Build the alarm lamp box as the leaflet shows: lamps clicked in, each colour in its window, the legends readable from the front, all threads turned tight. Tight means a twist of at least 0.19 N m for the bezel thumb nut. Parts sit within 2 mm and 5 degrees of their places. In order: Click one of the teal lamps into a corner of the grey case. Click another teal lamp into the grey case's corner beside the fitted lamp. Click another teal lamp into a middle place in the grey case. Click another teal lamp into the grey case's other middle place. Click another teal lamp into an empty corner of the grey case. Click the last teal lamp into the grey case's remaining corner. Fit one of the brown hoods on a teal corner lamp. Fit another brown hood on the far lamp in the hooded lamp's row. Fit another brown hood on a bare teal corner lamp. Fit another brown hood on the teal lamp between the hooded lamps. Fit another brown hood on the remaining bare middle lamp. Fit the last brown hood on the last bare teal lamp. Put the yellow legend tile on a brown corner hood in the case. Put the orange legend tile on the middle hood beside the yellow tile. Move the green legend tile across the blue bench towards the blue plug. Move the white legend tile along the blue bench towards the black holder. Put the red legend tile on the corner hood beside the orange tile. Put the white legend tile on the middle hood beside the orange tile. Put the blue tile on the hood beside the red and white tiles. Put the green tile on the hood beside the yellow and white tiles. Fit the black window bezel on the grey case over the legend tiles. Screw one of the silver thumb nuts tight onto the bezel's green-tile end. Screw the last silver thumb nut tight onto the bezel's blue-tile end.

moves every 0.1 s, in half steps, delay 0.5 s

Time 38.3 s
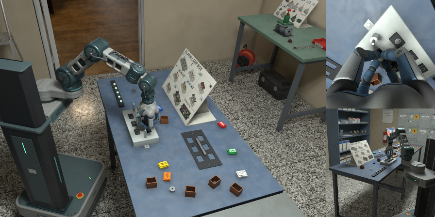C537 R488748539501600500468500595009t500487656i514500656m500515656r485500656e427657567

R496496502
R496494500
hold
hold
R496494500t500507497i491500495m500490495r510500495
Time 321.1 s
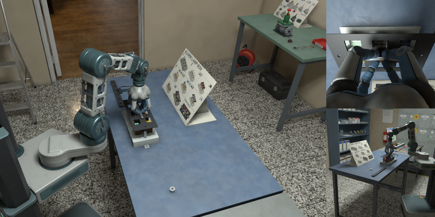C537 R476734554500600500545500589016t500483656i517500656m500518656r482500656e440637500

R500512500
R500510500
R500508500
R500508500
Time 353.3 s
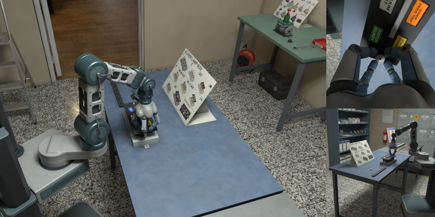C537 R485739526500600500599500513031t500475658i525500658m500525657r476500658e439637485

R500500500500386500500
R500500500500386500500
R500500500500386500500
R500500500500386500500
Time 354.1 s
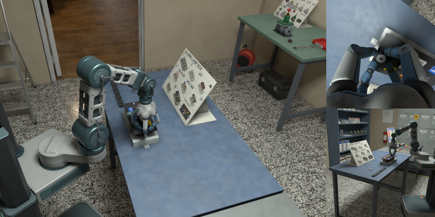C537 R486739526500600500477500597031t500475658i525500658m500525657r476500658e442637482

R499500503502386499500
R500500500502388499500
R500500500500386500500
R500500500499410498500
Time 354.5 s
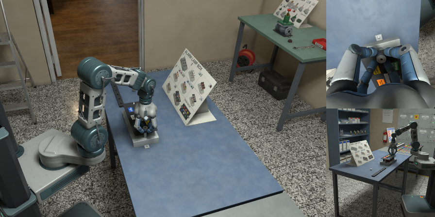C537 R486739526500600500413499549031t500475658i525500658m500525657r476500658e443638481

R500500500500456500500
hold
R500500500500500500500
hold
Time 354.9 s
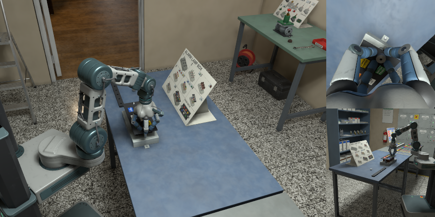C537 R486739526500600500405500469031t500475658i525500658m500525657r476500658e443638480

Rt500506500i495500500m500495500r505500500
R500500500500502500500
R500500500500504500500t500506500i494500500r505500500
R500500500500508500500t500505500i494500500r505500500
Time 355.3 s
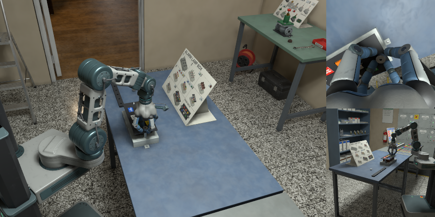C537 R486739526500600500419500442031t500475658i525500658m500525657r476500658e443638480

R502500499500516500500t500503498i496500498m500496498r504500498
R499500498500550500500t500506496i490500495m500489495r511500495e502502495
R499502498500590500500t500508495i488500493m500486493r514500493
R500500500500610500500i487500493m500486493r514500493
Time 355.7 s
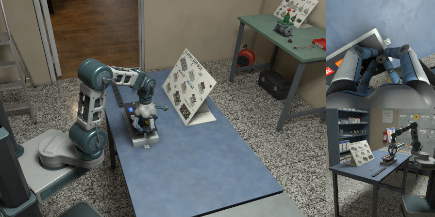C537 R485739526500600500418500442023t500480658i521500658m500522658r479500658e443638480

R500500500500614500500t500509496i486500493m500485493r515500492
R500500500500614500500t500510495i484500492m500484492r517500491
R500498500500614500500t500511495m500483492r517500491
R501498502500614500500i484500491
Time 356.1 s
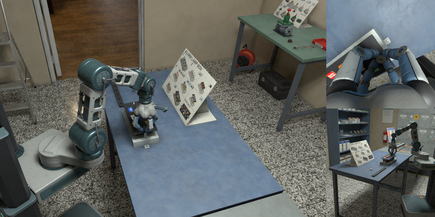C537 R485739526500600500406500466020t500482657i519500657m500520657r480500658e443638479

R501500502501614502500m500483491
R501500502501614502500
R501498502500614500500
R501498502498612501500
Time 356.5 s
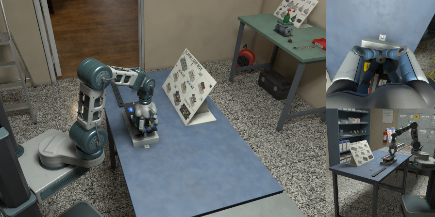C537 R485739526500600500411500546019t500482657i519500657m500520657r481500657e443638480

R503498501500612500500e502500504
R503498501500614500500
R503498501500614500500
R503500501500614500500
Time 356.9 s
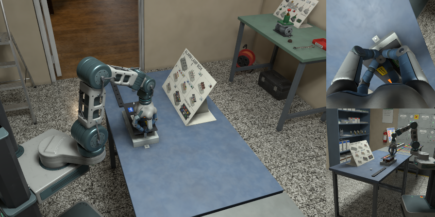C537 R485739526500600501475499597019t500482657i519500657m500520657r481500657e442637481

R503498501500614500500
R503498501502614499500
R504500500502614499500
R504500500500614500500
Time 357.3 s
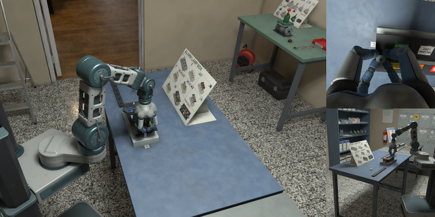C537 R485739526500600500554500584019t500482657i519500657m500520657r481500657e441637483

R504500500500614500500
R504500500500614500500e493500508
R504500498500616500500
R504500498500616500500
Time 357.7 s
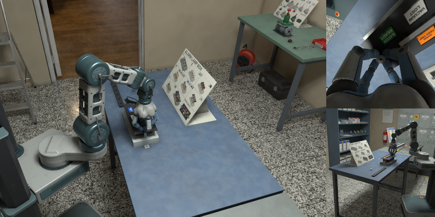C537 R485739526500600500598500517019t500482657i519500657m500520657r481500657e439636485

R504500498499614498500
R504500498499614498500
R504500498500614500500
R504500498500614500500e491500513
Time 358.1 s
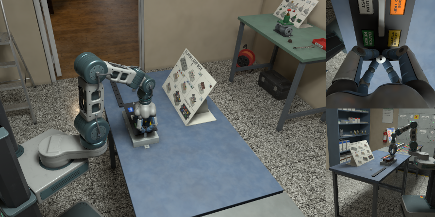C537 R485739526499600500579501439019t500482657i519500657m500519657r481500657e438636488

R502500499499608498500
R502500499499568498500
R502500499500526500500
Rt500509496i486500494m500486494r515500493
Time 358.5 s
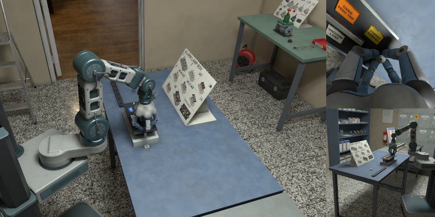C537 R485739526500600500508500400019t500482657i519500657m500520657r481500657e435636491

Rt500510495i485500492m500484492r516500491
Rt500511495i484500492r517500491
Rt500505497i492500496m500491496r509500495
R502500499499496498500t500500501i500500499m500500499r501500500
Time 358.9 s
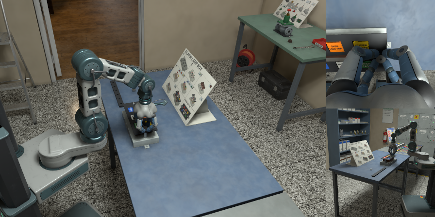C537 R485739526500600501450501414019t500482657i519500657m500520657r481500657e434636493

R502500499499494498500t500498500i502500500m500502500r498500500
R502500499500492500500t500496500i504500500m500504500r496500500
R501500497500468500500
R499500498500428500500t500497500
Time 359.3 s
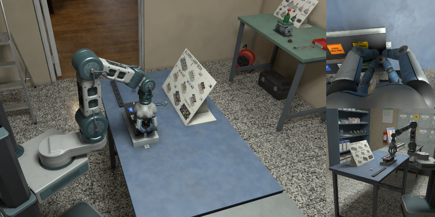C537 R485739526500600501449500414019t500482657i519500657m500520657r481500657e434636493

R498500501500398500500m500500499r499500500
R500500500500388500500t500498500m500499500r499500500
R500500500500386500500i501500500m500500501e516500479
R500500500500386500500m500501501
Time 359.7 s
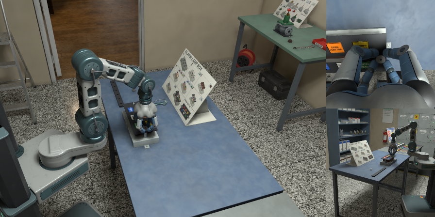C537 R486739526500600500459500409026t500478657i522500657m500523657r477500657e434636493

R500500500500386500500
R501500502500386500500
R500500500500386500500
R500500500500388500500i501500500
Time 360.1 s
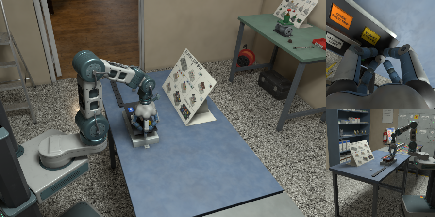C537 R485739526500600500535500406029t500476657i523500657m500523657r476500657e436636489

R500500500500388500500
R500500500500386500500
R500500500500386500500
R500500500501386502500
